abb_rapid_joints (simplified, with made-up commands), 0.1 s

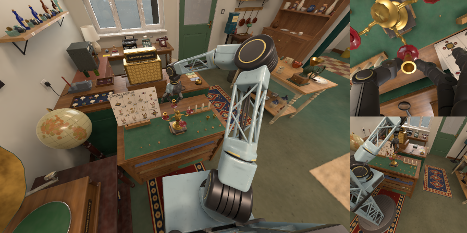R joints 30 46 56 96 -43 60 -30, 750 100 260, 2 2 -100, 34 94 2, 21, tips 0 -23 175, 30 94 176, 0 21 178, -30 94 176. Torso joints 536. Base. Head -8 49. Camera 17 192 909, 65 -9 -75, -14 -99 0
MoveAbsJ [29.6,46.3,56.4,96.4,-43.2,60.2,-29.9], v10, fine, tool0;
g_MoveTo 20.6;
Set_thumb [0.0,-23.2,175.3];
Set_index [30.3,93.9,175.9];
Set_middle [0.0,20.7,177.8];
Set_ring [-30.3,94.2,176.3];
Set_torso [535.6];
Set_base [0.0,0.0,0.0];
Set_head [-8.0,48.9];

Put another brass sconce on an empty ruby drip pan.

MoveAbsJ [29.5,46.5,56.1,96.7,-43.4,59.7,-29.7], v30, fine, tool0;
g_MoveTo 5.6;
Set_thumb [0.0,-9.0,170.8];
Set_index [30.3,94.0,175.9];
Set_middle [0.0,-1.5,168.7];
Set_ring [-30.3,94.7,176.3];
Set_head [-8.1,48.9];
